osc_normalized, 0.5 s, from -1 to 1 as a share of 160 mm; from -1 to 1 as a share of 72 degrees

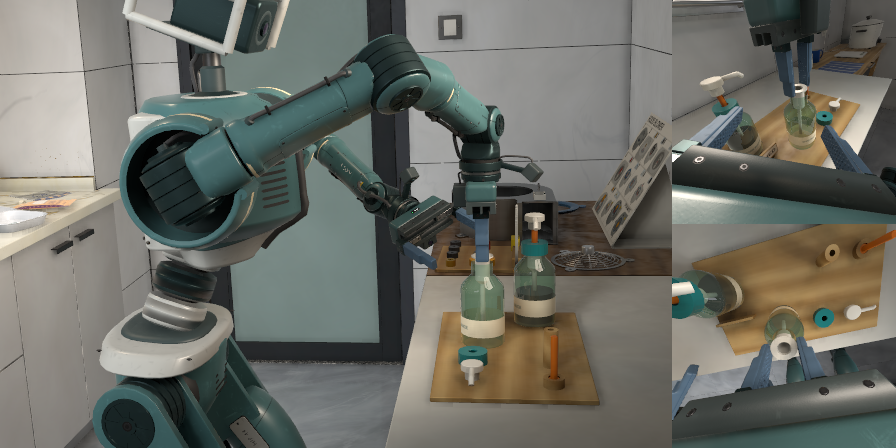R 431 116 166, 1 0 -100, 1 -100 0, 35. L 384 204 156, 69 -68 -25, -72 -60 -36, 110. Base. Camera 463 -1397 557, -17 96 -22, 98 17 -5

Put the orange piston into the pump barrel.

[0.001, -0.001, -0.032, 0.000, 0.000, 0.000, 0.08, -0.010, -0.002, -0.032, -0.017, 0.009, 0.014, -1.00, 0.000, 0.000, 0.000]
